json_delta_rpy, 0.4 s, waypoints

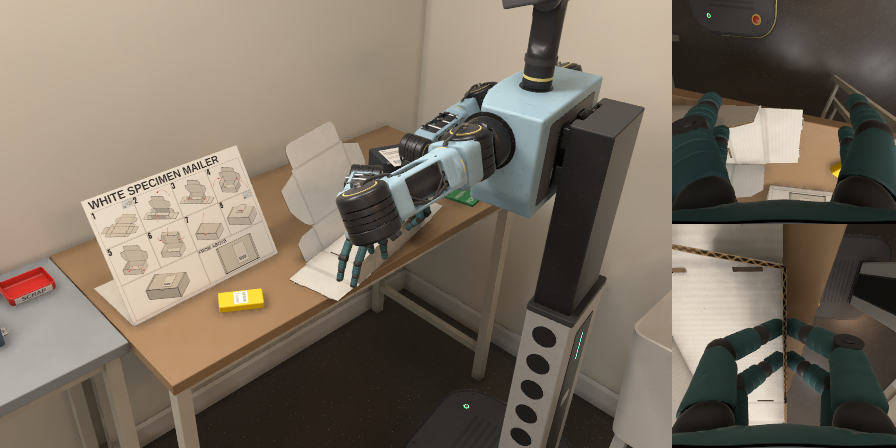R 335 -15 58, 0 -1 -100, -100 -6 0, 0, tips 19 -6 127, 19 7 128, -19 7 127, -19 -6 127. L 279 275 107, 0 0 -100, -6 100 0, 112, tips 18 66 131, 19 -66 131, -19 -66 131, -19 66 131. Base. Camera -428 1284 991, 52 -67 -53, -78 -62 1

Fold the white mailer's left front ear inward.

{"right": {"position": {"x": 0.2, "y": 0.6, "z": -4.5}, "rotation": {"roll": -0.1, "pitch": 0.1, "yaw": 0.1}, "thumb": {"thumb_x": 0.0, "thumb_y": 14.5, "thumb_z": -8.5}, "index": {"index_x": 0.0, "index_y": -27.3, "index_z": -18.6}, "middle": {"middle_x": 0.0, "middle_y": -26.4, "middle_z": -18.5}, "ring": {"ring_x": 0.0, "ring_y": 26.5, "ring_z": -18.6}}, "left": {"position": {"x": 4.6, "y": 1.3, "z": -50.7}, "rotation": {"roll": 0.0, "pitch": 0.1, "yaw": 0.0}, "thumb": {"thumb_x": -0.1, "thumb_y": -0.1, "thumb_z": 0.0}, "index": {"index_x": 0.0, "index_y": 0.1, "index_z": 0.2}, "middle": {"middle_x": 0.0, "middle_y": -0.1, "middle_z": 0.0}}, "base": {"forward": 0.1, "left": 0.2, "turn_left": 0.0}}
